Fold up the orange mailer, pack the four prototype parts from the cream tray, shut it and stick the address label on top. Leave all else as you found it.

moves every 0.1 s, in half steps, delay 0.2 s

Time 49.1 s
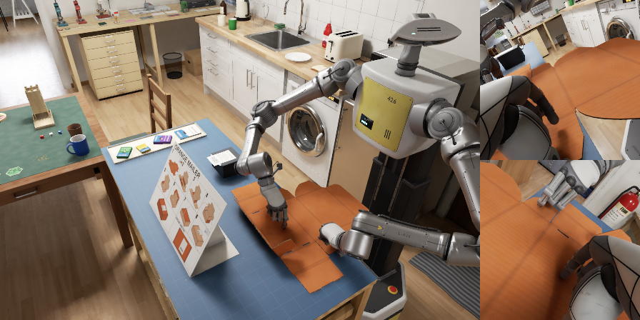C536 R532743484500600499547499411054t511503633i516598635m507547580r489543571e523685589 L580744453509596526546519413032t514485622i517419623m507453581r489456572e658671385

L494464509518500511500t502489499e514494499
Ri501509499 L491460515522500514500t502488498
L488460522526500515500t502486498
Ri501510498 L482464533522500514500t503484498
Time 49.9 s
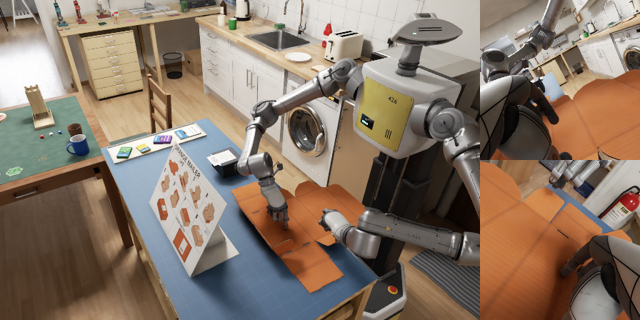C536 R533743483499600500547500412060t510501634i517605635m507547580r489543571e523684588 L576730460495589544543542420021t516474621i517419623m507453581r489456572e663670385

Rt500501500i499494501 L473516550490498500500t498509501
R499528506498500498500i499493501 L471522546490498498500
Ri500492502 L476524542
Rt501503501i500491502 L481526535
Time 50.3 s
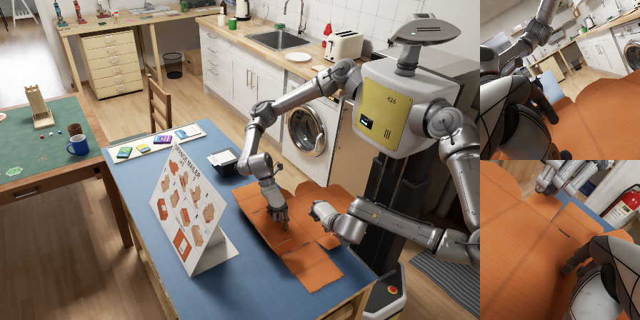C536 R532743483499600501547501412059t511501634i517606634m507547580r489543571e523684588 L570732471496592540543538418024t515477622i517419623m507453581r489456572e652673386

Rt501504501i500490502 L485530526
Ri500489502 L491530519
Rt501505501i500488502 L494526511
Rt501506501i500487502 L495518507
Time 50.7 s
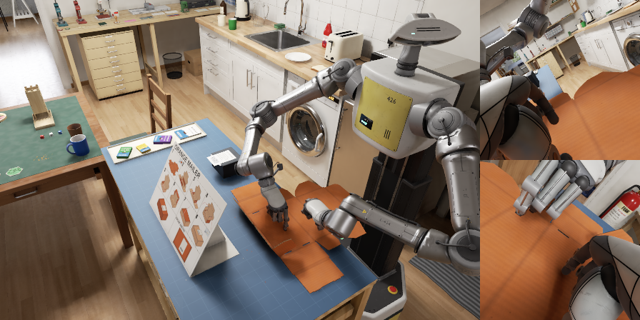C536 R533743483500600500547500412060t510500634i517605635m507547580r489543571e523684588 L566738479496592538543536417026t515479622i517419623m507453581r489456572e646680390

Ri500486501
Rt501507501i500485501
R496528509t501508501i499484501
Ri500483501
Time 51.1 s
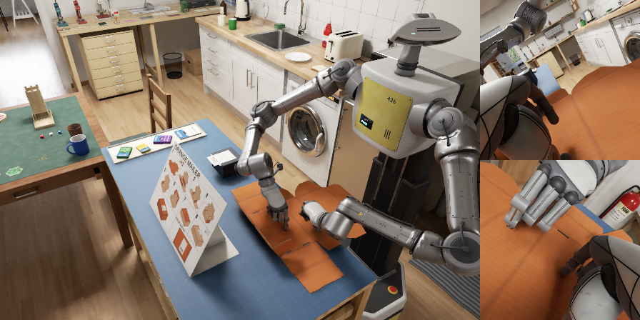C536 R533743483500600500547500412060t510500634i516604635m507547580r489543571e523685588 L565742481496592538543536418026t515479622i517419623m507453581r489456572e645682392

Rt501509500i500482501 L500476502
L500434500
Rt502510501i501482502 L507422485496500497500
Ri501481501 L522442457495500495500
Rt501510501 L536472433494502491500
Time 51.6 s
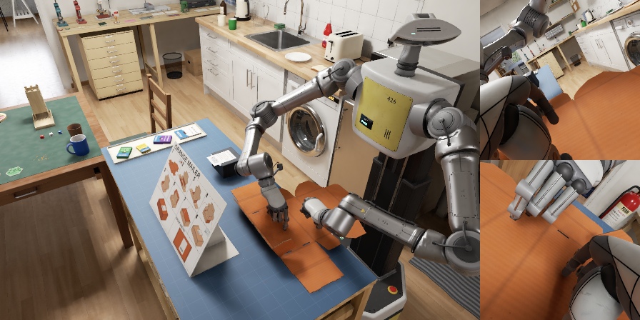C536 R533743483500600500547500412058t510500633i515602635m507547580r489543571e523685588 L565735480496592538544536418026t515479622i517419623m507453581r489456572e645679390

Ri501481501 L541492420492502488500e541440473
Rt502511501 L544504414490502488500e543444477
Rt502512501i502481501 L544508412490502488500e544452484
Rt502513501 L538526426492502488500
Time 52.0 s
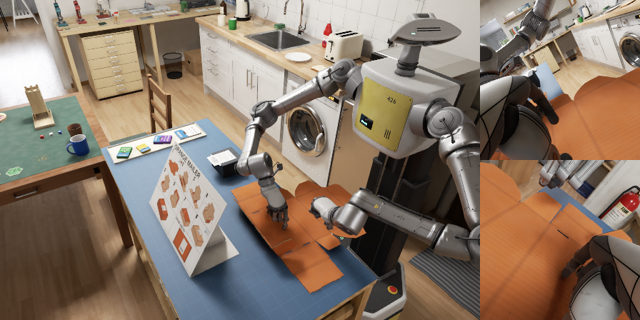C536 R533743483500600499547499412058t510500633i515601635m507547580r489543571e523685588 L572727467501594533545529416026t515479622i517419624m507453581r489456572e653666384

Ri502480501 L525554450494502491500
Rt502513501 L513558474495502493500
Rt502514501i502480501 L504530491
hold
